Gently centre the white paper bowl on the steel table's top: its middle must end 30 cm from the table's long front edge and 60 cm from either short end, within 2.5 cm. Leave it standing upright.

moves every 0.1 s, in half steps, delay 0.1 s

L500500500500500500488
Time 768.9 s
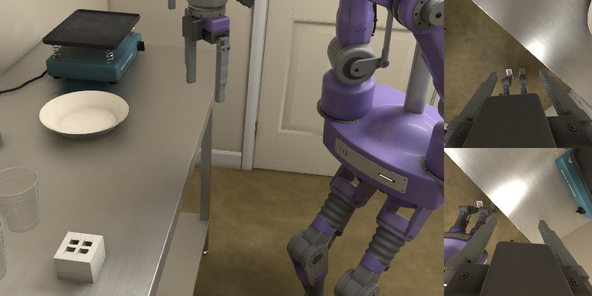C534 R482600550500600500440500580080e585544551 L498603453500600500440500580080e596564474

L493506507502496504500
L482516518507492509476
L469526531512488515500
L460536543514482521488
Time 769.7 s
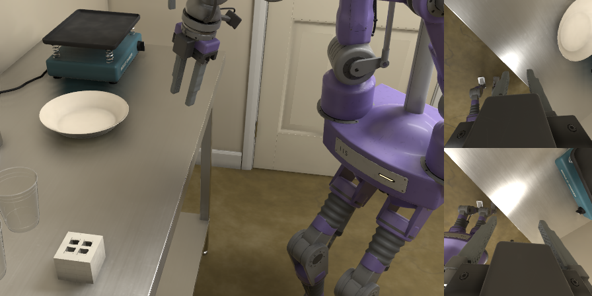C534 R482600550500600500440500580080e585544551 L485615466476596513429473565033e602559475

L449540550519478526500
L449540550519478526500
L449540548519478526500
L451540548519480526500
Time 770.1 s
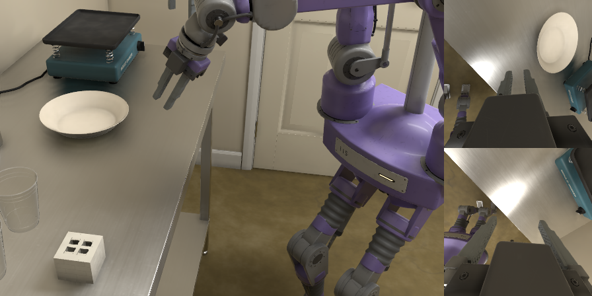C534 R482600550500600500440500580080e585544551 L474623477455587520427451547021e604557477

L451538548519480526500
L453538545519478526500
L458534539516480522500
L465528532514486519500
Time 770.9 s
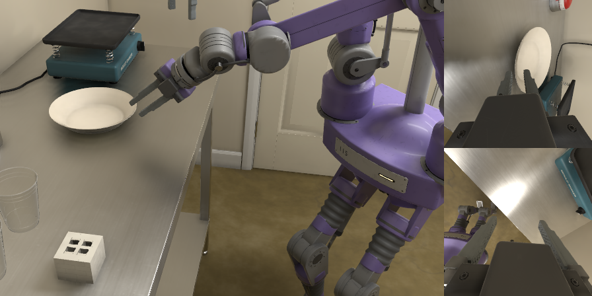C534 R481600550500600500440500580080e585544551 L459635490430567522436426521021e601559480

hold
L502500502
L510502515
L519504530
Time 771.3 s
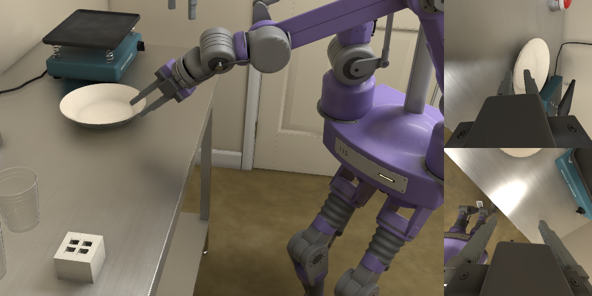C534 R481600550500600500440500580080e585544551 L460635491430567522436426521021e601559480

L529506545
L528512553
L501526546
L473536529
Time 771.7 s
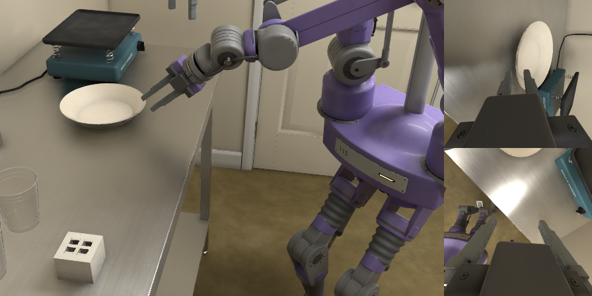C534 R482600550500600500440500580080e585544551 L465637501430567522436426521021e604556482

L465536516
L471530509500500500497
L479522508
L483516508
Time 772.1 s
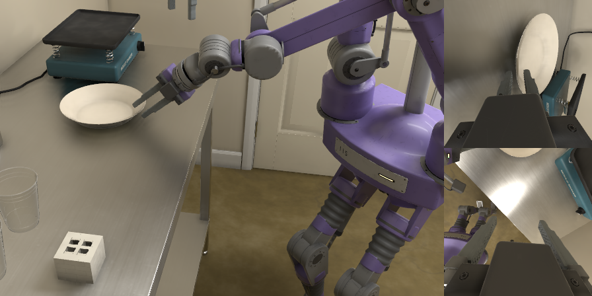C534 R481600550500600500440500580080e585544551 L458644504430567522436426521018e597561484

L490510503500500500497
L496504500
L500500500500500500497
hold
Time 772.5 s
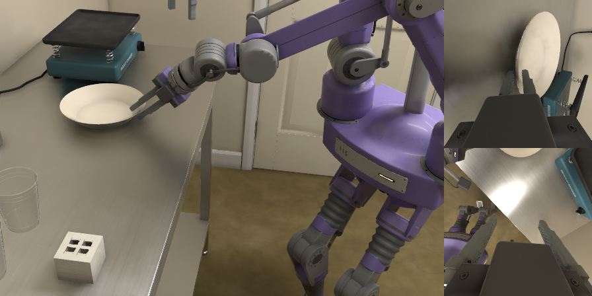C534 R481600550500600500440500580080e585544551 L456646505430567522436426521012e595563484

L500500500500500500497
hold
L500500500500500498497
hold
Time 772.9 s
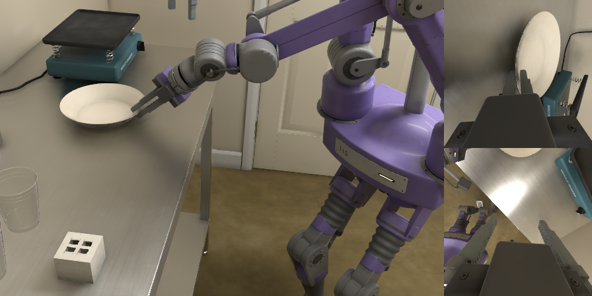C534 R481600550500600500440500580080e585544551 L456646505430567522436426521005e594563484

L500500500500500500500
L500486500
L500468500
L500452500500500500507
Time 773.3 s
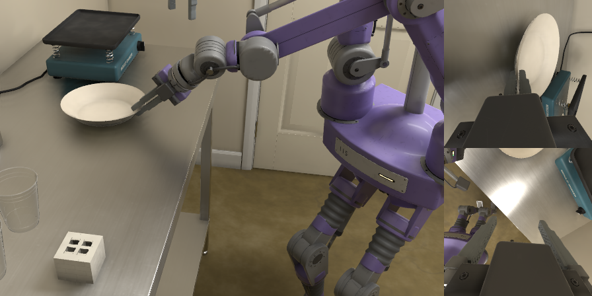C534 R481600550500600500440500580080e585544551 L456644505430568522436426521004e595563484

L500444500
L500458500
hold
hold
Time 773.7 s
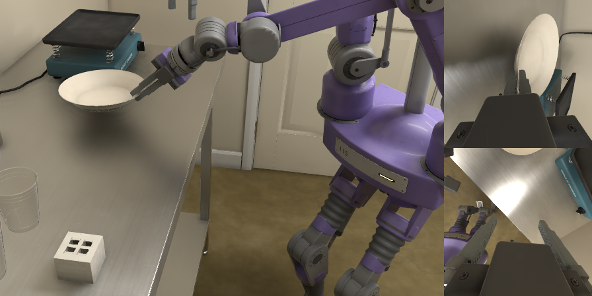C534 R482600550500600500440500580080e585544551 L456635505430568522435426521004e598560484

hold
hold
hold
L490498481500498500500
L477498458500496500500
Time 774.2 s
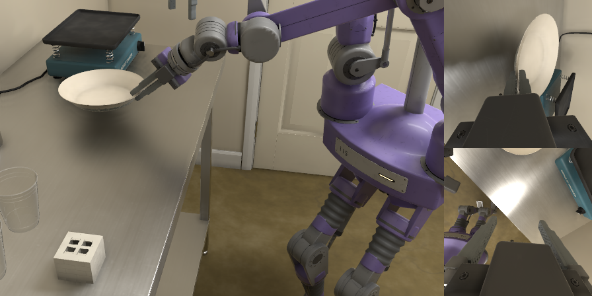C534 R482600550500600500440500580080e585544551 L456634505430567522436426520004e598560484

L463498436500490500500
L453500421500484500500
L451504415500482500500
L453512417500482502500
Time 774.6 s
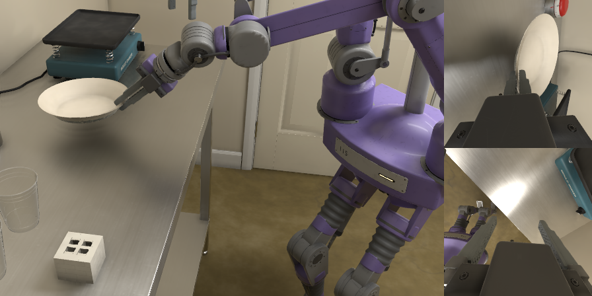C534 R482600550500600500440500580080e585544551 L448634490428568516434427515004e594564482

L462524432500486502500
L473534453
L485536473
L493532489500498500500
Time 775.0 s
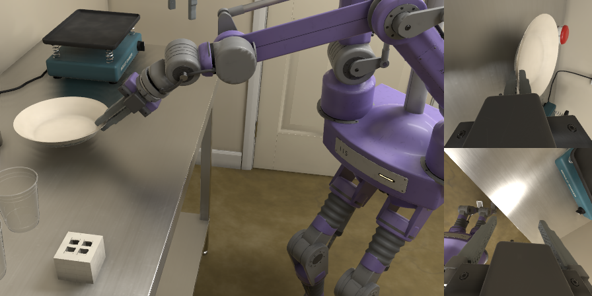C534 R481600550500600500440500580080e585544551 L441640477427567511433426509004e587571478

L498524496
L500518500
L500510500
L500504500
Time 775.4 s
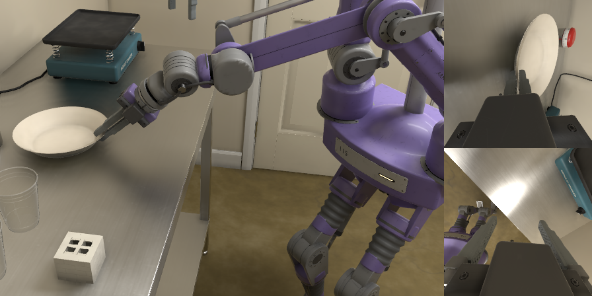C534 R481600550500600500440500580080e585544551 L440645476427567510433426509004e585574478

hold
hold
L500500500498500500517
hold
hold
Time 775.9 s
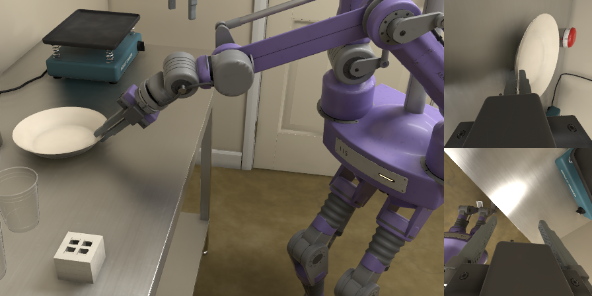C534 R482600550500600500440500580080e585544551 L440645476427567510433426509004e585574478

hold
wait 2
L502498500
hold
L506496499
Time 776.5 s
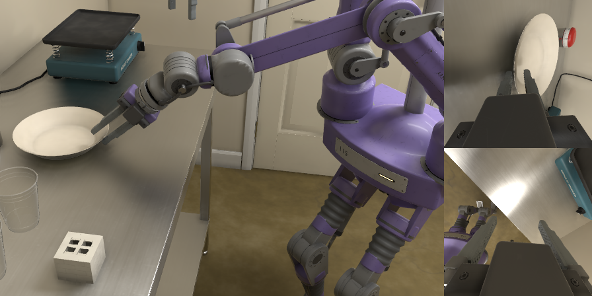C534 R481600550500600500440500580080e585544551 L440645476427567510433426509021e585573478

L516486498
L528472495500500500510
L542458493
L549446493502500500540
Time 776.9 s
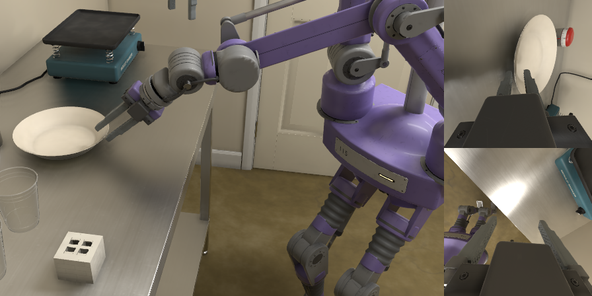C534 R481600550500600500440500580080e585544551 L444642475427567510433426509021e588570478

L546426493500500500540
L538410494500500498535
L526416495
L516434496
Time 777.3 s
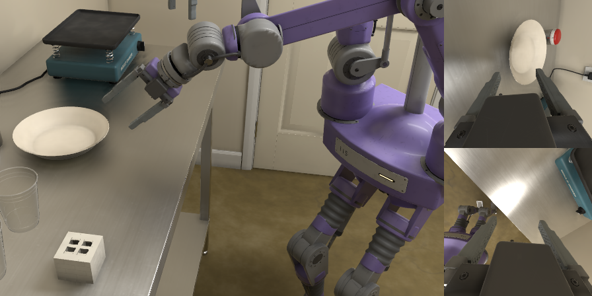C534 R482600550500600500440500580080e585544551 L453626474427568510433426509074e599560478

L506464499
L500488500
hold
L500500500
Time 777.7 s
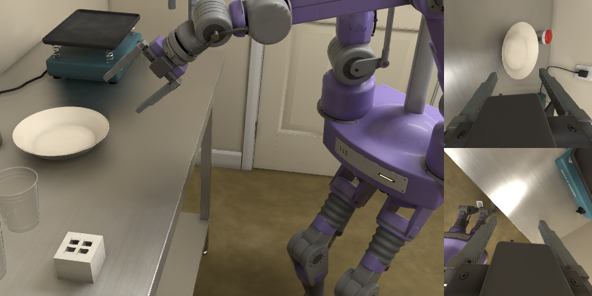C534 R482600550500600500440500580080e585544551 L455617474427568510433427509080e603558478

hold
hold
hold
hold
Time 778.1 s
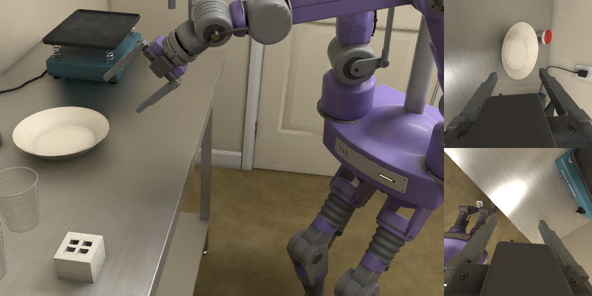C534 R482600550500600500440500580080e585544551 L455617474427568510433426509080e603558478

hold
hold
hold
hold
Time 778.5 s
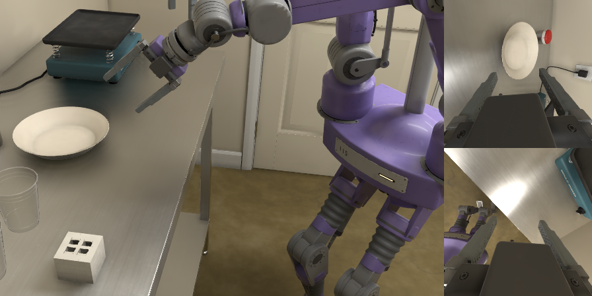C534 R482600550500600500440500580080e585544551 L455617474427568510433426509080e603558478

hold
hold
hold
hold
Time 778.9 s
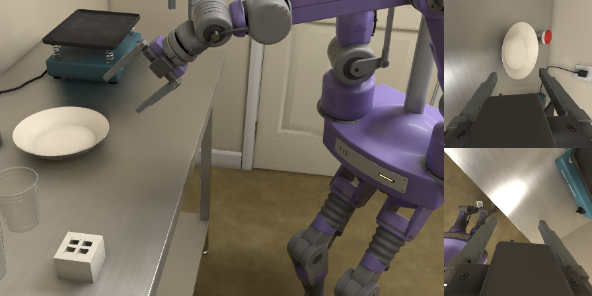C534 R482600550500600500440500580080e585544551 L455617474427568510433426509080e603558478

done
